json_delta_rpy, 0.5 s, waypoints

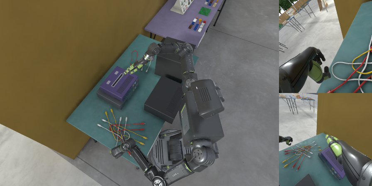R 382 -338 414, -1 43 -91, 100 -1 -1, 30, tips 56 104 74, 27 144 97, 4 154 101, -18 145 98, -40 122 85. L 552 108 56, 2 -14 -99, -91 -41 4, 10, tips 17 -29 106, 18 -65 107, 6 -44 75, -10 -40 66, -21 -39 60. Base. Camera 379 384 1391, 0 -51 -86, -100 0 0

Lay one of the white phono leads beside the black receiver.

{"right": {"position": {"x": -0.2, "y": 0.6, "z": 0.4}, "thumb": {"thumb_x": 0.0, "thumb_y": -0.1, "thumb_z": 0.1}, "index": {"index_x": 0.3, "index_y": 0.4, "index_z": -0.7}, "middle": {"middle_x": 0.0, "middle_y": 1.0, "middle_z": -0.9}, "ring": {"ring_x": 0.2, "ring_y": -0.4, "ring_z": 0.3}, "little": {"little_x": -0.1, "little_y": -0.1, "little_z": 0.1}}, "left": {"position": {"x": 2.8, "y": -5.5, "z": -26.1}, "rotation": {"roll": -0.3, "pitch": -0.5, "yaw": 0.8}, "thumb": {"thumb_x": 0.1, "thumb_y": 0.6, "thumb_z": 0.0}, "index": {"index_x": -0.1, "index_y": 0.3, "index_z": 0.1}, "middle": {"middle_x": 0.0, "middle_y": 0.0, "middle_z": 0.3}, "ring": {"ring_x": 0.0, "ring_y": -0.1, "ring_z": 0.2}, "little": {"little_x": 0.2, "little_y": 0.0, "little_z": 0.1}}, "base": {"forward": -0.2, "left": 0.2, "turn_left": 0.0}}
